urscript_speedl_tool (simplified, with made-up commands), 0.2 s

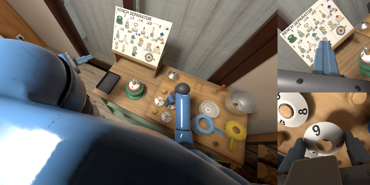R 242 766 291, 0 100 1, 95 0 31, 77. L -235 399 383, 71 21 67, 39 67 -63, 0. Base. Camera 852, 0 90 44, 100 0 0

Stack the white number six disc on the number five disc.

right: speedl(in_tool([0.113, -0.113, -0.150, -0.05, 0.12, 0.00]), a=5)
right: rq_move(56)
left: speedl(in_tool([0.000, 0.000, 0.000, 0.00, 0.00, 0.00]), a=5)
left: rq_move(255)
set_base([0.000, 0.000, 0.00])
